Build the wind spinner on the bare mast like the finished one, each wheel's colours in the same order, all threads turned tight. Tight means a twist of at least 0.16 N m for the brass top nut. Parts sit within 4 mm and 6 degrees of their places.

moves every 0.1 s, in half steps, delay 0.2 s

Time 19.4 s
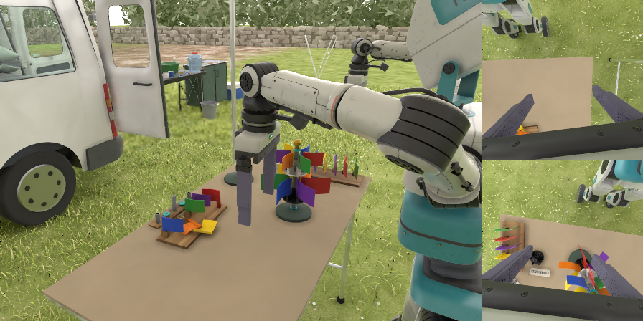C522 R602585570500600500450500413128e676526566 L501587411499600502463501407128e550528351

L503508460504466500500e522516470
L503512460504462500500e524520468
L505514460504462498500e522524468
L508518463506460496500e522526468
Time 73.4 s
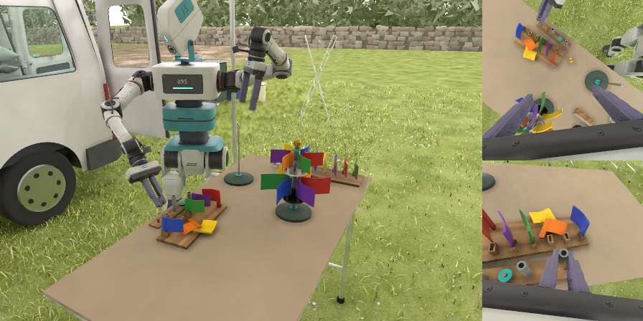C522 R419656549551571451431499427016e344587642 L501574591481598495474500596128e543545653

R559440572502478500500
R561444576500476498500
R563446576500476498500e492468499
R563448576500476500500e500466496
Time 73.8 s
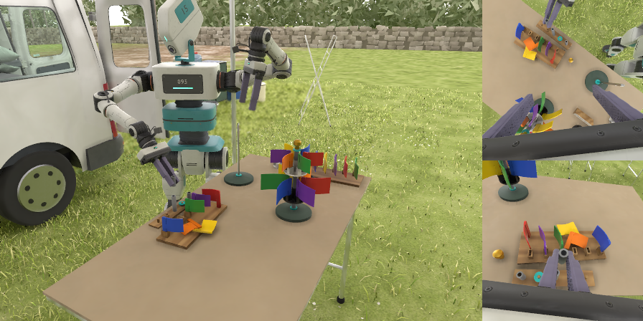C522 R432642565558571460444499417016e339579642 L501574591480598495474500596128e543545653

R563450578502476500500e502472498
R564452580502476500500
R563450578500476500500
R563452578500476500500 L500500500
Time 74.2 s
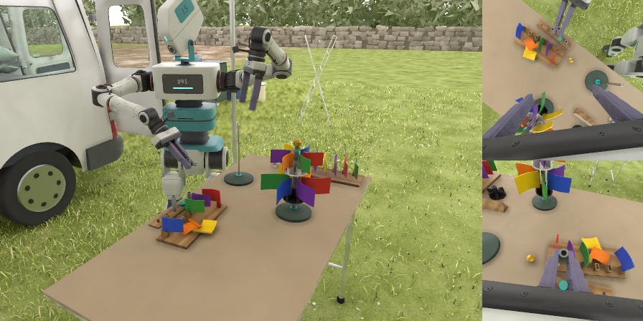C522 R446631582564571471459500409016e339572641 L501574591481598495474500596128e543545654

R564452580502476500500
R561450578502476498500
R561450578500476498500
R561450578500476500500
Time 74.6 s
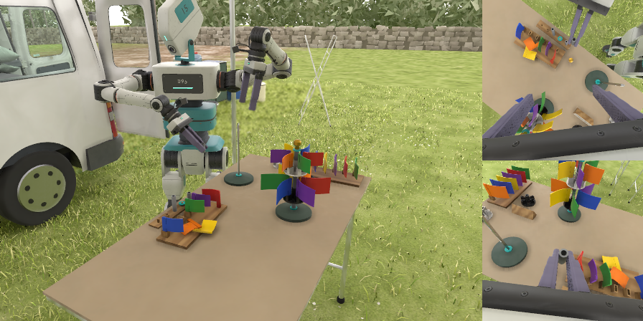C522 R460620600569571484477500403016e344567639 L501574591481598495474500596128e543545653

R561452578500478500500
R561452578500478500500
R562452580500476500500e548474495
R562454580500476500500e552476496
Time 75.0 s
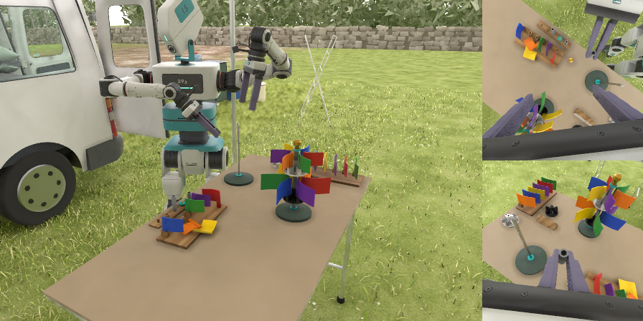C522 R474609617570571495494500400016e353562637 L501574591481598495474500596128e543545653

R562458580502476498500e558486496
R564466582502476498500e560492498
R559480578500476500500e562496500
R544506557500482500500e544506501
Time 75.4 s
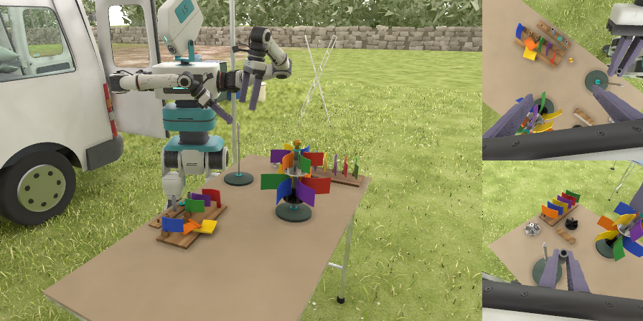C522 R487600635570571509513500401016e366558637 L500574591481598495474500596128e543545653

R524526532500490498500
R509522513
hold
R500500500
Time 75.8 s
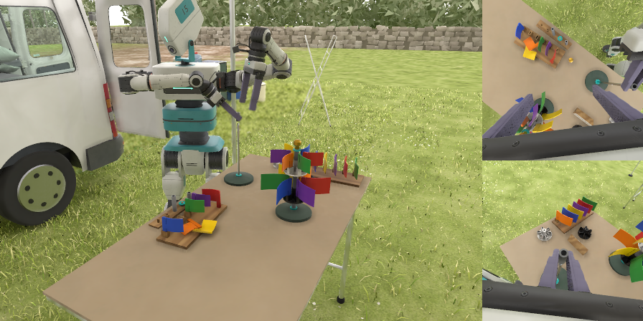C522 R494602644569571515522500402016e372559637 L501574591481598495474500596128e543546653

hold
R500502500
R500506498
R500508498
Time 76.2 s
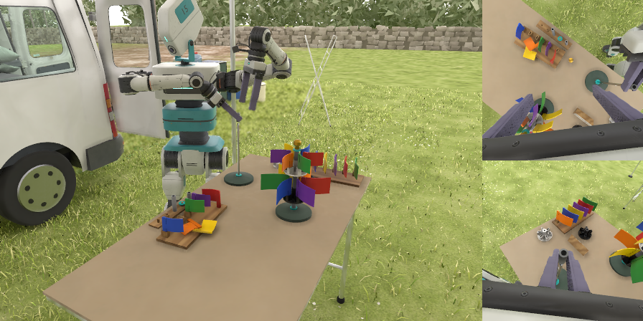C522 R494603644569570515522500402016e372559637 L501574591481598495474500596128e543545653

R500510498
R500510500
R500510500
R500510500
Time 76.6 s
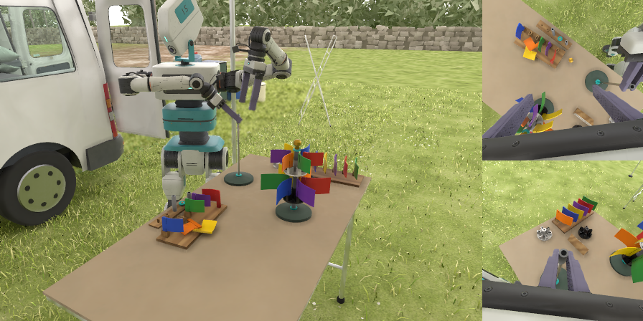C522 R494605644569570515522500402016e372561637 L501574591481598495474500596128e543545653

R500510500
R500510500
R500508500
R500508500
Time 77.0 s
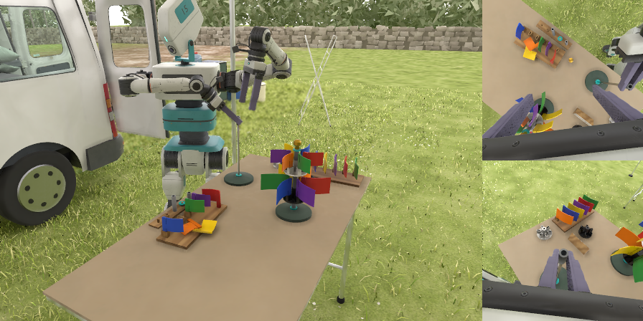C522 R494607644569570515522500402016e372562637 L501574591481598495474500596128e543545653

hold
hold
R500502500
hold
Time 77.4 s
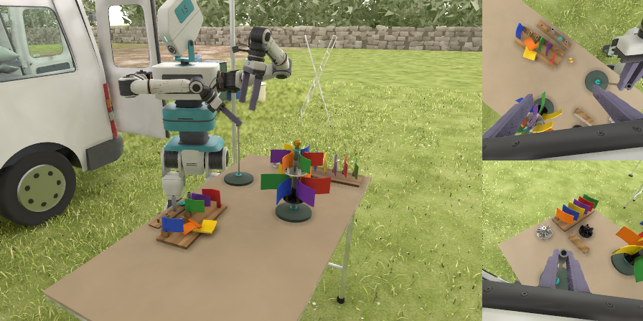C522 R494608644569570515522500402016e372562637 L501574591481598495474500596128e543545653

R500504500
R500524500
R500548500
R500570500
R500584498
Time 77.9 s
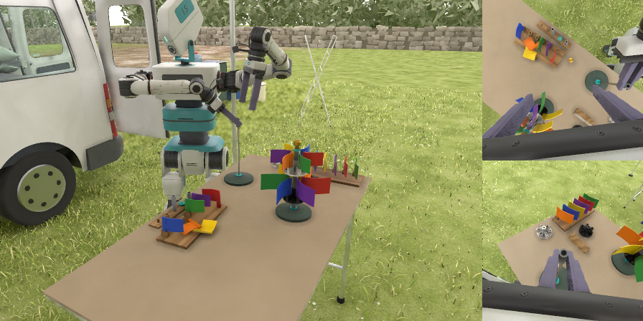C522 R494612644569571515522500402016e372565636 L501574591481598495474500596128e543545653

R502590500
R500592500
R500592500
R500592500
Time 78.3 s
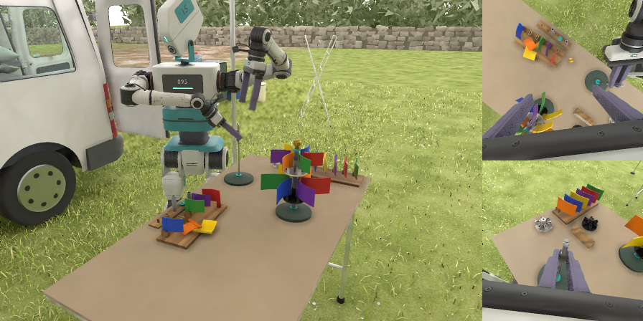C522 R494628644569570516522500402016e373573636 L501574591481598495474500596128e543545653

R500590500
R500590500
R500590500
R500588498
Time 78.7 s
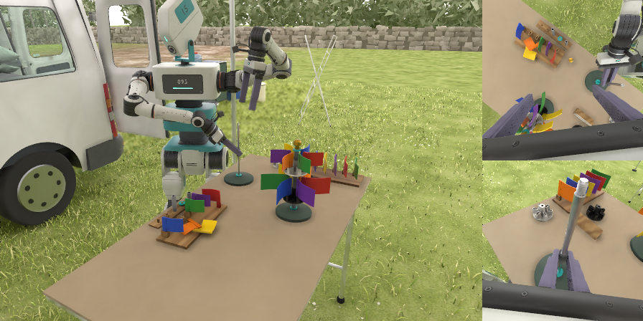C522 R494649644569570516522500402016e374585638 L501574591481598495474500596128e543545653

R500574498
R500554500
R500528500
R500508500
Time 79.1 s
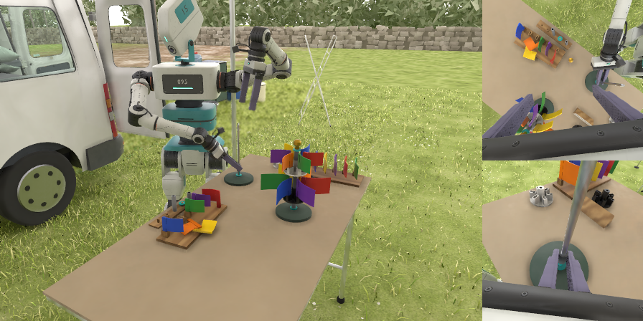C522 R494669644570570516522500402016e376599643 L501574591481598495474500596128e543545653

hold
R500500500
R500500500500500500515
hold
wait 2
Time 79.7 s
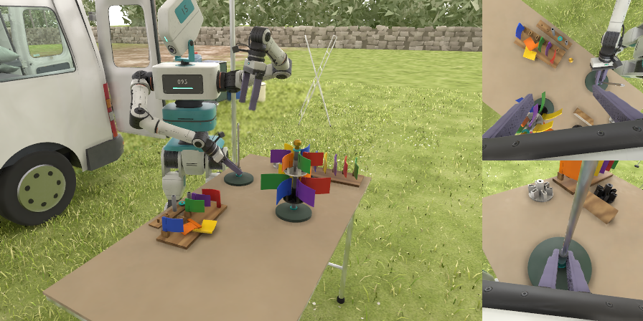C522 R494671644569570515522500402016e377599643 L501574591481598495474500596128e543545653

hold
hold
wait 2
R476490494 L517516507498496502460
R447482488 L533534514496490504460
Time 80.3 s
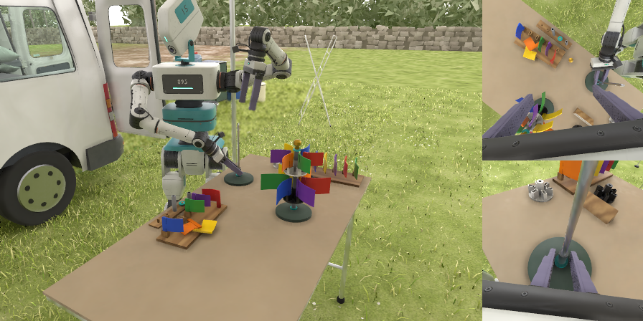C522 R494671644569570515522500402031e377599643 L501574591481598495474500596128e543545653

R425474481 L550550521496486506460
R410468480e413470490 L562560524495484508500
R402466477 L566564528495482508500
R400468475 L566566530495482508460
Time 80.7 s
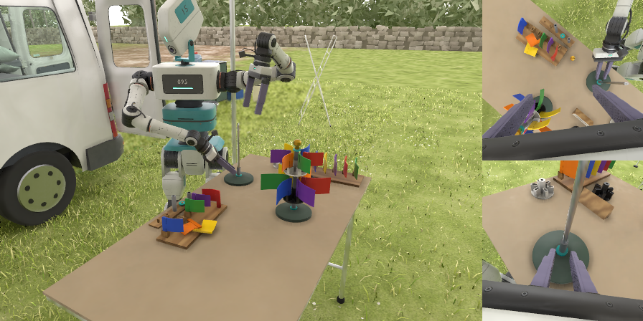C522 R484667641570570515521499402031e366596641 L507581594478597491467501594128e549551660

R398468475 L566566528495482508460
R400468475 L568566527495482508466
R400468475 L568566527495482508500
R400468473 L568564527495482508500
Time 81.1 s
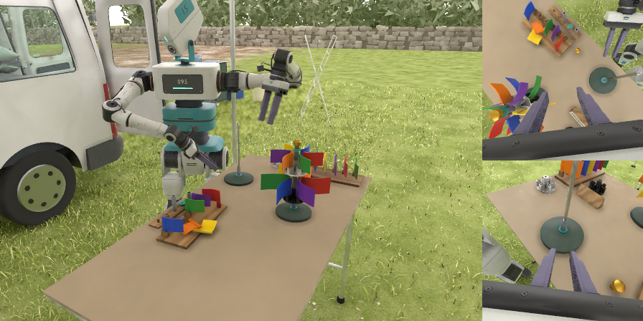C522 R459659635570570515521499402031e340590644 L524598601473595482453503588040e561564682

R400468473 L566564528495482508500
R400468473 L566566528495482508500
R400468475 L568566527492482507500e501524566
R400470475e443478540 L568566527492482507500e496524560
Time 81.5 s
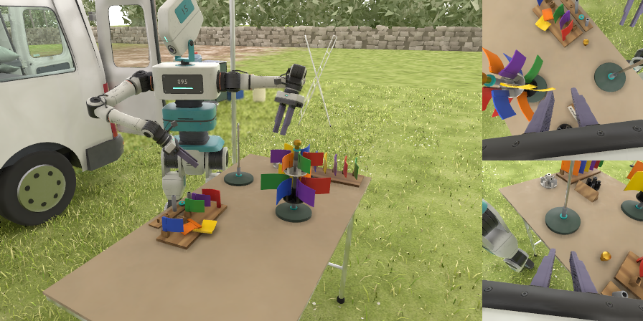C522 R436652629570570515521499402031e322586653 L539612607470592474441503580038e564570699

R402470473 L568564527495482508500e496518554
R402468473 L568566527495480508500e493514551
R400468473 L566568526495482508500e493514543
R400470473 L566568526494482506500e494514530
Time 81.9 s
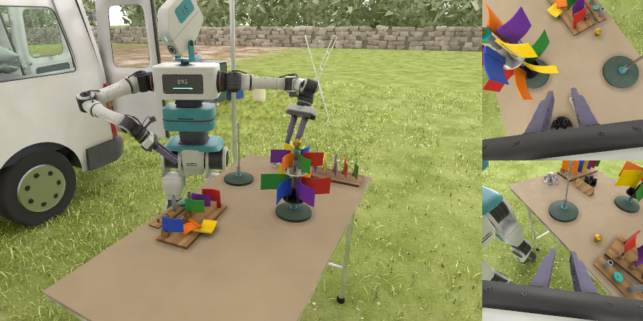C522 R417645624570570515521499402031e312583660 L552625612468589466431503572038e563574709

R402470473 L564570526494482506500
R402468473 L562572524494484506500
R400468475 L558576522494484506500
R400470475 L547576519494486504500e498520500
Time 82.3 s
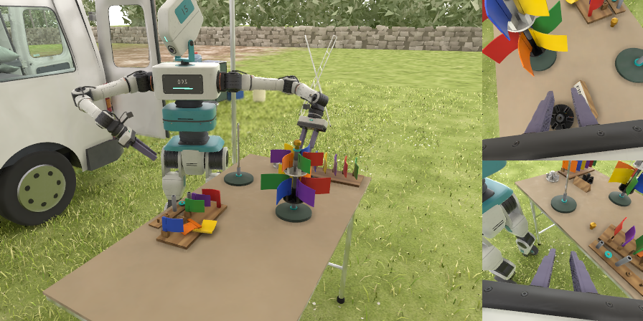C522 R392637617570570515522499402031e303579670 L569643619468584457421501561038e562577717

R402470473 L531566512496492502500e498518496
R406470472 L514552505e501510488
R422476479 L506528502502498500500e500502494
R445484486
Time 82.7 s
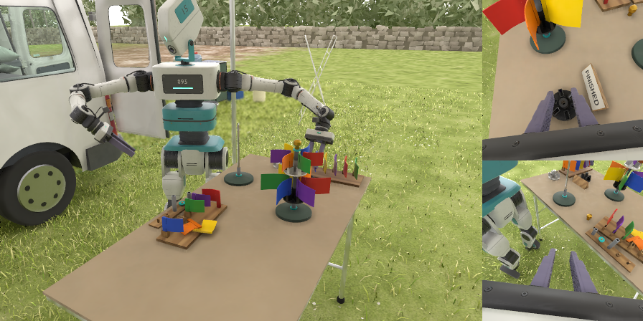C522 R369630611570570515522499402031e301576673 L577658622469582451416500554038e562581716

R471492492 L500500502
R492498497500500502500
hold
hold
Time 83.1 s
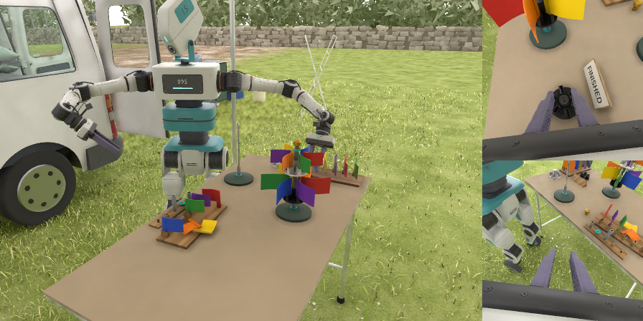C522 R359627608570570515522500402031e301575672 L578660623469582452416500554038e562581716

L498520498
L498542498498500500500
L500548498
L502542500
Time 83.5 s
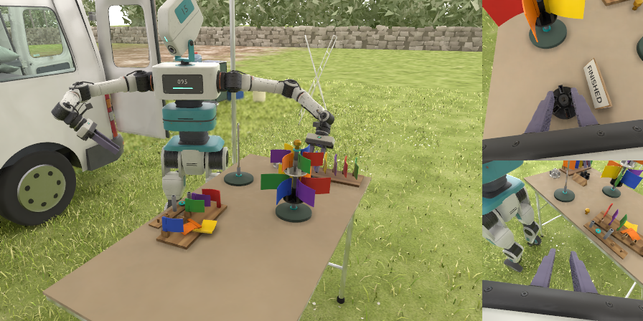C522 R359627608569570515522500402031e301575672 L578662623469582452416500554038e562581715

L500524500
L500508500
hold
hold
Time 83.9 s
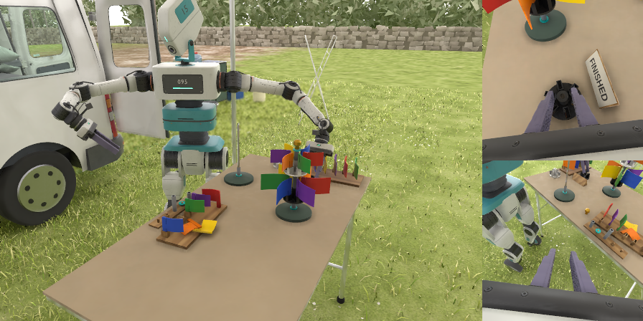C522 R359627608569571515522500402031e301575672 L578671622469582451416500554038e562582712

L500500500500500500462
hold
hold
hold
hold
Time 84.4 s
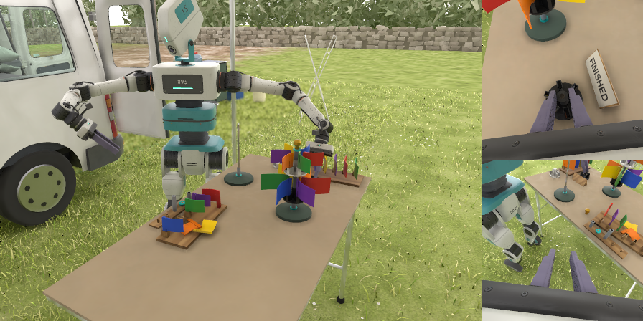C522 R359627608569570515522500402031e301575672 L578671622469582451416500554023e562582712

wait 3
L500474500
L496444500500502500500e498488524
L486418503500510500500e498488526
L476402504500518500500e498490522
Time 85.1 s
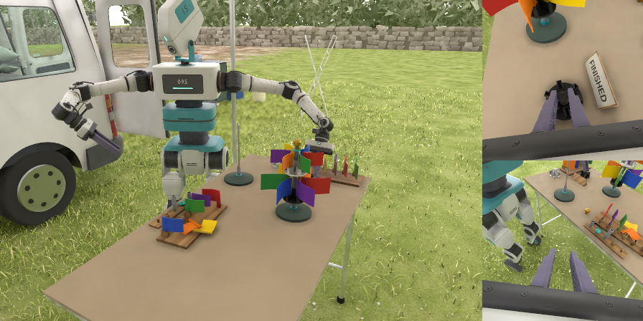C522 R359627608569570515522500402031e301575672 L577665622469582451416500554023e562581714

L466402508500528500500
L457410509500534502500
R500500500 L453422511500538502500
L453430511500538502500
